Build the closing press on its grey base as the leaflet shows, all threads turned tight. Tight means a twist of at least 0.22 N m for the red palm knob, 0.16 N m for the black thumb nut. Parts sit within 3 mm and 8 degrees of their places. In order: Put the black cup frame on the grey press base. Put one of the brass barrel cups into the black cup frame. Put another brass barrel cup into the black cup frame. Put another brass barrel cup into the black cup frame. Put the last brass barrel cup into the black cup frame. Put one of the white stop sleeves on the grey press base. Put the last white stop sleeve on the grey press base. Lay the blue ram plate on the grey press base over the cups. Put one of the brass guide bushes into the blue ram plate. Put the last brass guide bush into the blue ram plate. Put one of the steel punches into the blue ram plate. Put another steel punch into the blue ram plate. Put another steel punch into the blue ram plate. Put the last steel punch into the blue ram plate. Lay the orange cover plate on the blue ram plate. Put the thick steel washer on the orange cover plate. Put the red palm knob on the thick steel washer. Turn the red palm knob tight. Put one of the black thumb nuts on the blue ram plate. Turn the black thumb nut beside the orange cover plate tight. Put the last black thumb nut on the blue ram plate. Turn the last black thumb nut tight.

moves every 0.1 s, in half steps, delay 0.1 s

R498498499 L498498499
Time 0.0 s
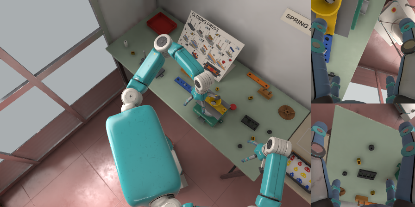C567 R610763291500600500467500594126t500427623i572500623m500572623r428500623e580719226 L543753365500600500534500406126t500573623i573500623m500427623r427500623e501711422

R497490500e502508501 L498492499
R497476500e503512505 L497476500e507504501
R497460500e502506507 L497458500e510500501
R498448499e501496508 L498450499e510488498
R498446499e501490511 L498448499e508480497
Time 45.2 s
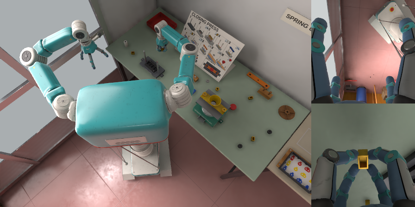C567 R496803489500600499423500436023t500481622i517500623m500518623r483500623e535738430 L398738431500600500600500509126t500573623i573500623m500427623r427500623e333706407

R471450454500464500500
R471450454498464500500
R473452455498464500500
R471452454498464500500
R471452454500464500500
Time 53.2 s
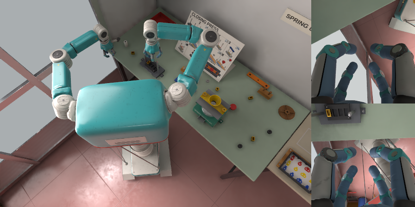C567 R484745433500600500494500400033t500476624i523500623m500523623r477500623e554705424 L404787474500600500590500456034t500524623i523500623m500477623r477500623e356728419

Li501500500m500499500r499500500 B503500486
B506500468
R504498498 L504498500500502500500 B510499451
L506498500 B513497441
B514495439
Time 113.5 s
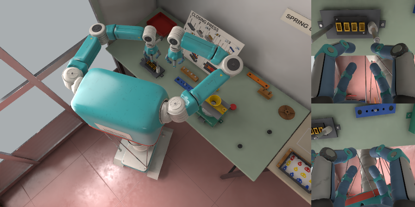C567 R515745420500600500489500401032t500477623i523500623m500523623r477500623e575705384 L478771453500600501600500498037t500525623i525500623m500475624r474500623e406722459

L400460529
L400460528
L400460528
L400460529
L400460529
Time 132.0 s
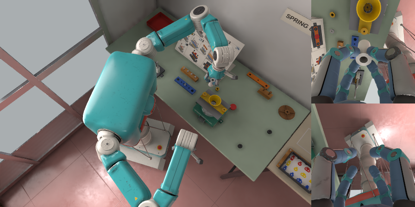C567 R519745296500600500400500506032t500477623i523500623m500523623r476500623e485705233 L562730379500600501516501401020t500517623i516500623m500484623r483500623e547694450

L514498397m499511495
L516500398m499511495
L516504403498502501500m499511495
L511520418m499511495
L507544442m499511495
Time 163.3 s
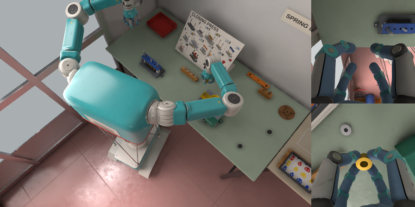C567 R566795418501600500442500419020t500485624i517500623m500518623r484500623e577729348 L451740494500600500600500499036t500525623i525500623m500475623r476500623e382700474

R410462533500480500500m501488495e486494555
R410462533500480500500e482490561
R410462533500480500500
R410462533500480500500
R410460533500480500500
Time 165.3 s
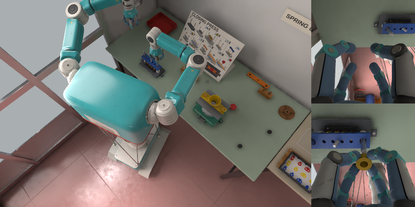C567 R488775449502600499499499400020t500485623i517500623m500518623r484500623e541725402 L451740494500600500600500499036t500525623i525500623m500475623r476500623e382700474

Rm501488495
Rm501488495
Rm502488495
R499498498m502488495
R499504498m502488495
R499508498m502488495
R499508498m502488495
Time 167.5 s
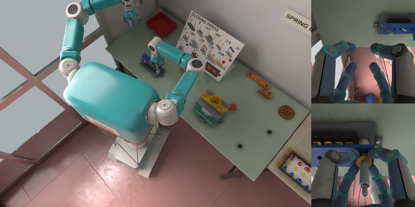C567 R488794449501600500498500400026t500482624i520500623m500521624r481500623e540734401 L451740494500600500600500499036t500525623i525500623m500475623r476500623e383700474

Rm500500499r499500500
hold
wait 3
R499452498 L499458498500498500500t500501500i501500500m500499500r499500500
R500408496 L499426498
R506394489t500501499 L498440496502498499500
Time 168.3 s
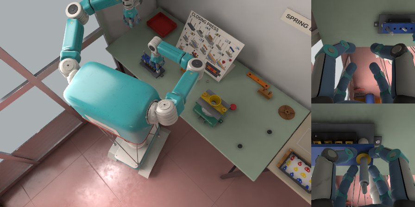C567 R488790449501600500498500400031t500478624i521500623m500522623r479500623e541733401 L451737494500600500600500499036t500525623i525500623m500475623r475500623e383699473

R515406475 L498478496
R531418459
R545428441
R554434431
R553434429
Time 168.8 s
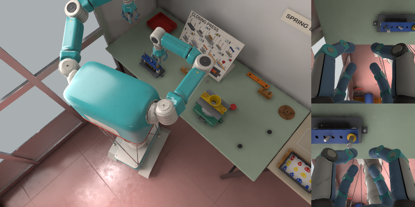C567 R494767441501600500498500400030t500479623i521500623m500522623r479500623e550721396 L451730494500600500600500500038t500525623i526500623m500474623r475500623e384695472

R553436429e556460441
R554436431e554438431
R554434431e549442426
R547438436e540456430
R529462458
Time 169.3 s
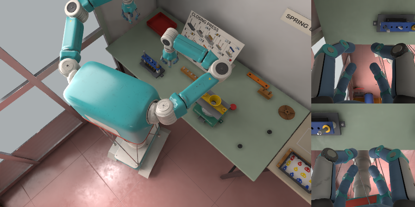C567 R509749422500600501498501400030t500479623i521500623m500522623r479500623e565708378 L451730493500600500600500500038t500526623i526500623m500474623r475500623e384695472

hold
hold
hold
hold
hold
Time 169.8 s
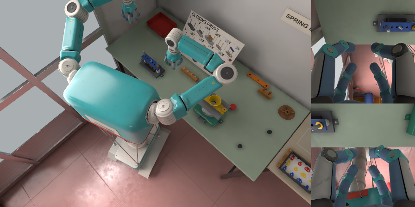C567 R513745417500600500498500400030t500479623i521500623m500522623r479500623e567705373 L451730494500600500600500500038t500526623i526500623m500474623r475500623e384695472

B500500498
B500500492
B500500481
B501499470
R500496496 L503496496 B501499461
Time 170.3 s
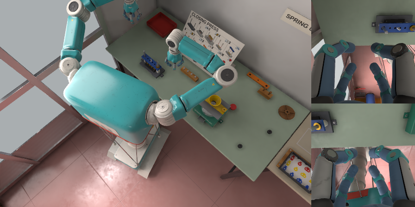C567 R514745415501600500495500400030t500479623i521500623m500522623r479500623e567705370 L455730493500600500600500497038t500526623i526500623m500474623r475500623e386695473

R501498497501500502500 B501497454
B501496446
B502494440
R502498499 L502498499 B502492435
B502489432
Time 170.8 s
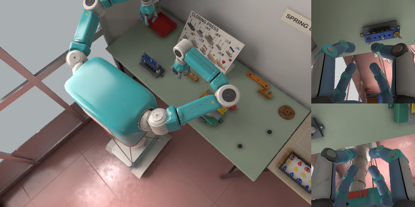C567 R523745399500600500475500403030t500479623i521500623m500522623r479500623e567705347 L481730488500600500597500477038t500526623i526500623m500474623r475500623e408695482

B502487429
B502484427
B501481428
B501478427
B502476425
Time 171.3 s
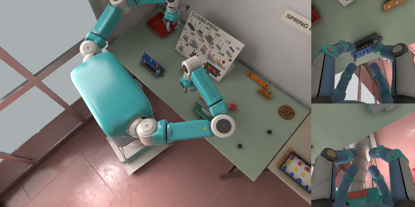C567 R530745376500600500449500414030t500479623i521500623m500522623r479500623e557705313 L514730473500600500587500451038t500526623i526500623m500474623r475500623e443695488

L502498497 B503473425
B503470431
B504468434
B505465438
L501498498 B507463449
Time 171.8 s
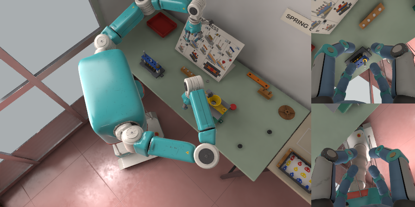C567 R530745352500600500427500432030t500479623i521500623m500522623r479500623e539705284 L542730449500600500570500428038t500526623i526500623m500474623r475500623e477695483

B507461463
B506459477
B505457488
L494496501 B504456491
B503455498
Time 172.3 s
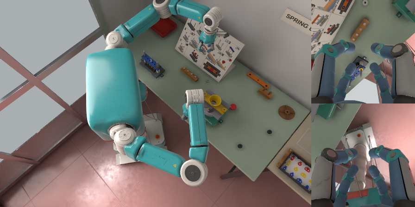C567 R530745339500600500417500444030t500479623i521500623m500522623r479500623e525705268 L557730433500600500558500418038t500526623i526500623m500474623r475500623e501695475

hold
hold
R500498500
hold
hold
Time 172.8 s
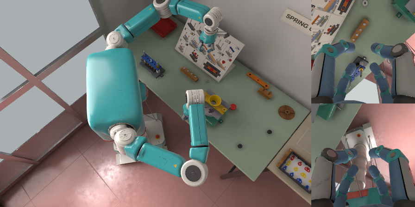C567 R530745339500600500418500443030t500479623i521500623m500522623r479500623e525705268 L556730434500600500558500419038t500526623i526500623m500474623r475500623e500695476

hold
hold
L486502544 B500500500
L472506588500498500500
L464506607498496500500
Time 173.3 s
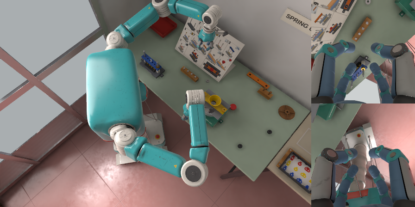C567 R530745339500600500417500444030t500479623i521500623m500522623r479500623e525705269 L555731439500600500558500418038t500526623i526500623m500474623r475500623e499696479

L466506608
R500498500 L469508606500496500500
L469508606
L465506605498498498500
L465506603498498498500
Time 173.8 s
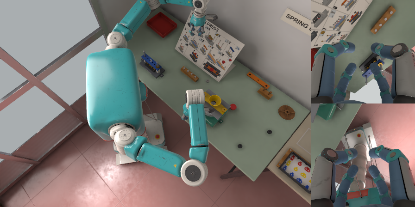C567 R530745339500600500418500443030t500479623i521500623m500522623r479500623e525705269 L546734469501600499561499421038t500526623i526500623m500474623r475500623e483698497

L469508604500496500500
L473508605
L471508604500498500500
L466508606500496500500
L466506606
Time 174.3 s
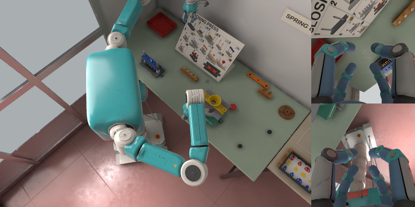C567 R530745339500600500418500443030t500479623i521500623m500522623r479500623e526705269 L538736497501600498563498422038t500526623i526500623m500474623r475500623e469700507

L469506604500498498500
L469508604498498498500
L469510604500496500500e476500508
L471518594500496500500e485502505
L475528579
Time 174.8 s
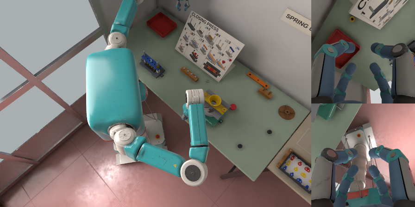C567 R530745339500600500418500443030t500479623i521500623m500522623r479500623e526705269 L530740525502600498565497424038t500526623i526500623m500474623r475500623e460701511

L484556554500498500500
L490580531500496500500
L494596511
L496602501498496498500
L496606497
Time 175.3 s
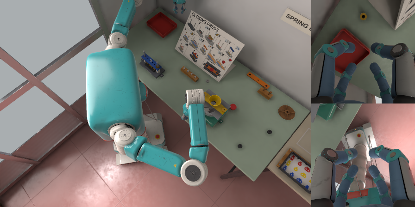C567 R530745339500600500418500443030t500479623i521500623m500522623r479500623e526705269 L527759536502600497567496426038t500526623i526500623m500474623r475500623e457707513

L498608500
L498608498500498500500
L500606498498496500500
L504602499498496498500
L515596497
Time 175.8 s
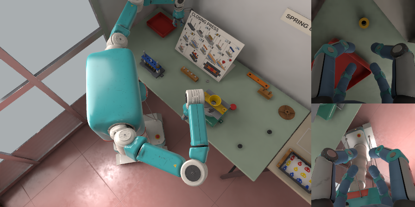C567 R530745339500600500418500443030t500479623i521500623m500522623r479500623e526705269 L527792535503600496569494428038t500526623i526500623m500474623r475500623e459721514

L534582492
L548562491
L536532492
hold
L498496502
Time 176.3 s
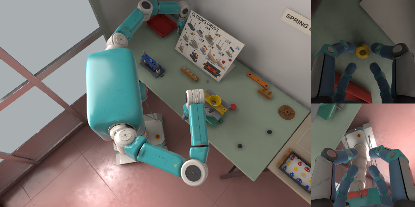C567 R530745339500600500418500443030t500479623i521500623m500522623r479500623e526705269 L536806534504600496570494428038t500526623i526500623m500474623r475500623e470731509

hold
L498500500
L498508498
L498516500
L498520500
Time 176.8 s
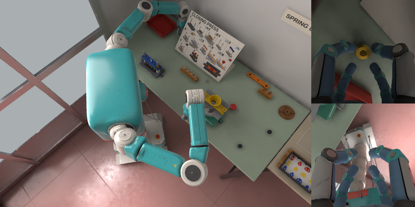C567 R530745339500600500418500443030t500479623i521500623m500522623r479500623e526705269 L535807534504600496570494428038t500526623i526500623m500474623r475500623e470731509

L500518498
L498510500
L498502500
hold
hold
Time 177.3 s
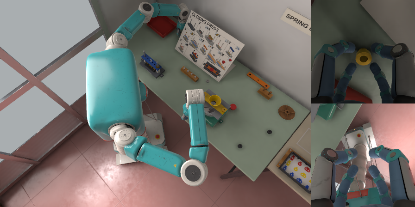C567 R530745339500600500418500443030t500479623i521500623m500522623r479500623e526705269 L535811534504600496570494428038t500526623i526500623m500474623r475500623e471734508

hold
hold
L500496500
hold
hold
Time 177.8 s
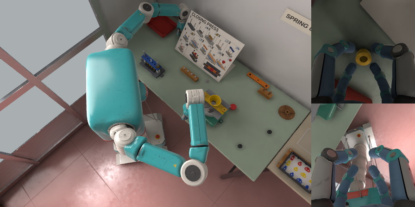C567 R530745339500600500418500443030t500479623i521500623m500522623r479500623e526705269 L536811534504600496570494428038t500526623i526500623m500474623r475500623e471734508

hold
Lt500495500i494500500m500505500r505500500
hold
Lt500495500i494500500m500505500r505500500
Lt500495500i494500500m500506500r506500500
